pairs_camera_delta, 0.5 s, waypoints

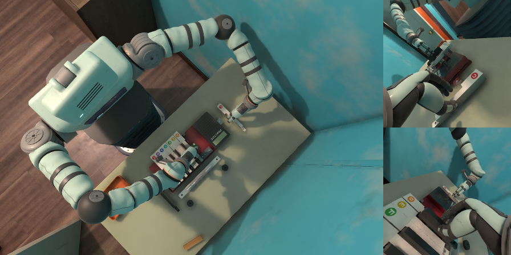R -8 105 1116, 1 6 100, 73 -69 4, 6, tips 13 30 104, 20 48 106, 6 48 105. L 186 -52 1193, -11 22 97, 70 -67 23, 19, tips 13 -24 104, 20 -55 105, 6 -55 105. Base. Camera 1208, 1 -13 -99

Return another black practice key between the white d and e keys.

R: position x=+0 y=+0 z=+1 rotation rx=+0.2 ry=+0.1 rz=+0.3 grip=-6 thumb thumb_x=+1 thumb_y=+16 thumb_z=-6 index index_x=-2 index_y=-9 index_z=-3 middle middle_x=-1 middle_y=-8 middle_z=-4 | L: position x=+0 y=+1 z=+13 grip=+1 thumb thumb_x=+0 thumb_y=+0 thumb_z=+0 index index_x=+0 index_y=+0 index_z=+0 middle middle_x=+0 middle_y=+0 middle_z=+0 | base forward=+0 left=+0 turn_left=+0.0
